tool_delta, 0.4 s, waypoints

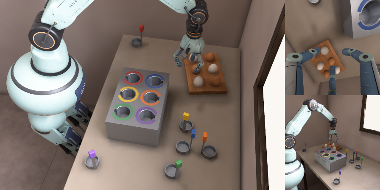R 190 919 984, -1 100 0, -57 -1 82, 63, tips 0 -44 146, 32 19 146, -32 19 146. Base. Camera 1088, 0 75 66, 100 1 0

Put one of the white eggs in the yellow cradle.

R442485572501499493504t500503500i504502501m496502501 B500500500
